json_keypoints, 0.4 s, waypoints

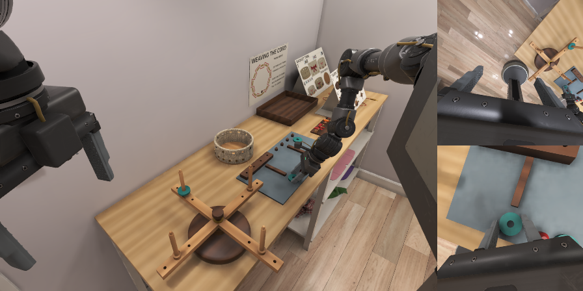R 299 -464 823, 50 3 -87, 5 -100 0, 47. L 587 236 1352, 0 0 -100, 0 -100 0, 110. Camera 367 357 1552, 25 -78 -58, -96 -28 -5
{"right": {"points": [238.9, -467.3, 927.4, 296.9, -430.5, 823.4, 300.4, -497.8, 823.4]}, "left": {"points": [587.5, 235.9, 1471.6, 587.5, 170.9, 1351.6, 587.4, 300.9, 1351.6]}}

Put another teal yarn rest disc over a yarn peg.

{"right": {"points": [240.3, -465.6, 938.3, 298.1, -433.5, 834.2, 301.6, -490.3, 834.2]}, "left": {"points": [587.5, 235.7, 1471.7, 587.4, 170.7, 1351.7, 587.4, 300.7, 1351.7]}}
